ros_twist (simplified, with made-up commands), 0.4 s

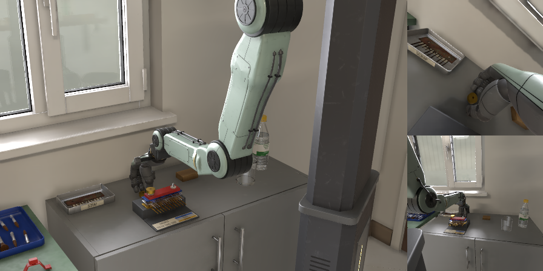R 594 -258 825, 0 1 -100, 89 -46 0, 40, tips 19 26 148, 31 86 150, 8 86 150, -14 49 79. Base. Camera -319 1050 1653, 43 -83 -36, -88 -47 2

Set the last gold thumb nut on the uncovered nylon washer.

twist: {linear: {x: -0.001, y: 0.000, z: -0.014}, angular: {x: 0.00, y: 0.00, z: 0.00}}
gripper: {position: 0.039}
thumb: {thumb_x: 0.002, thumb_y: 0.003, thumb_z: 0.000}
index: {index_x: 0.000, index_y: -0.003, index_z: 0.000}
middle: {middle_x: 0.000, middle_y: -0.005, middle_z: 0.000}
ring: {ring_x: 0.000, ring_y: 0.000, ring_z: 0.000}
cmd_vel: {linear: {x: 0.000, y: 0.000}, angular: {z: 0.000}}
